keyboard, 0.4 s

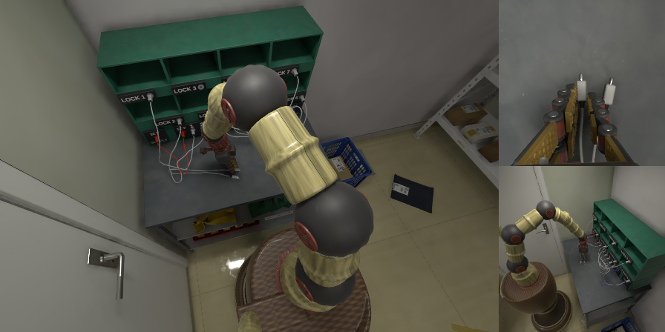R -72 872 488, 19 98 1, 3 0 -100, 12. Base. Camera 1697, 0 87 50, 100 0 0

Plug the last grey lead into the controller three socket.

> a9 r34 w7 q9 x12
